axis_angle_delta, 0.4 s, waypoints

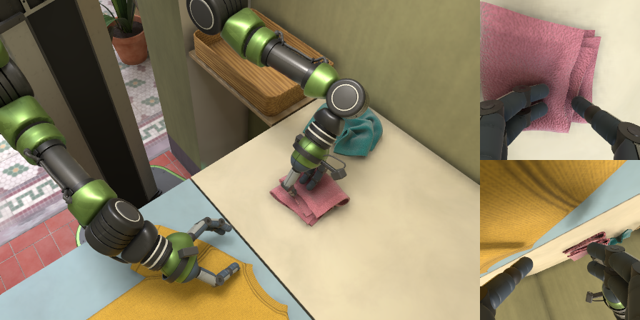R 478 -147 45, 41 74 -54, -73 61 29, 60, tips 0 -39 146, 12 38 147, -12 38 147. L 531 71 39, -3 -9 -100, -32 -94 9, 25, tips 0 21 145, 12 -21 146, -12 -21 147. Base. Camera 683 -412 776, -33 51 -79, 84 54 0

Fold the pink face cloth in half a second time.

right position: 0.0 0.0 0.0; gripper: 6.1; thumb: 0.0 0.0 0.0; index: 0.0 0.0 0.0; middle: 0.0 0.1 0.0
left position: 0.0 0.1 -0.4; rotation: 0.87 -0.21 0.45 0.1; gripper: 2.4; thumb: 0.0 -0.1 0.0; index: 0.0 0.1 0.0; middle: 0.0 0.2 0.0
base: 0.0 0.0 0.0
